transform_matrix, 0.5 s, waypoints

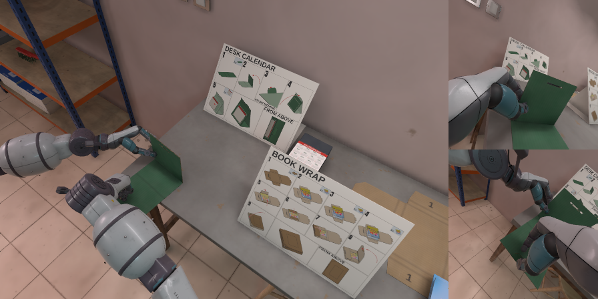R 550 289 24, -8 -5 -100, 84 54 -10, 9, tips 21 37 153, 24 78 154, 9 54 87. L 740 387 60, 42 -77 -48, -91 -33 -26, 0, tips 22 -51 152, 29 -69 154, 6 -66 154. Base. Camera 513 -287 958, 39 46 -79, 79 -61 3
right matrix: -0.542 0.836 -0.083 0.550 0.840 0.540 -0.052 0.289 0.001 -0.098 -0.995 0.024; gripper: 0.009; thumb: 0.021 0.037 0.153; index: 0.024 0.078 0.154; middle: 0.009 0.054 0.087
left matrix: -0.039 -0.909 0.416 0.740 -0.545 -0.329 -0.771 0.387 0.838 -0.257 -0.482 0.060; gripper: 0.000; thumb: 0.022 -0.051 0.152; index: 0.029 -0.069 0.154; middle: 0.006 -0.066 0.154
base: 0.000 0.000 0.000

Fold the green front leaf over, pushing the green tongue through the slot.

right matrix: -0.577 0.813 0.073 0.541 0.816 0.571 0.090 0.270 0.032 0.111 -0.993 0.044; gripper: 0.014; thumb: 0.021 0.035 0.153; index: 0.023 0.082 0.155; middle: 0.009 0.054 0.092
left matrix: -0.034 -0.910 0.413 0.741 -0.548 -0.329 -0.769 0.388 0.836 -0.252 -0.487 0.055; thumb: 0.018 -0.070 0.144; index: 0.029 -0.049 0.146; middle: 0.006 -0.060 0.152
